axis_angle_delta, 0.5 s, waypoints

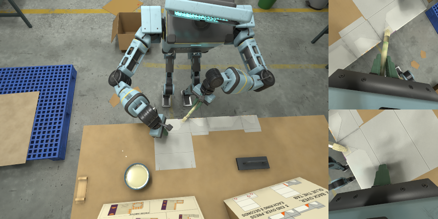R 629 -193 775, 13 42 -90, 95 -30 0, 0. L 496 -20 816, 25 -29 -92, -74 -67 1, 14. Base. Camera 915 -253 1679, -43 6 -90, 6 100 4

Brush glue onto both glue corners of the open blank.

right position: 0.0 0.0 -0.4; rotation: -0.52 0.85 0.04 0.4
left position: -0.2 -0.7 -0.2; rotation: 0.79 0.37 0.49 1.0; gripper: 0.0
base: 0.0 0.0 0.0
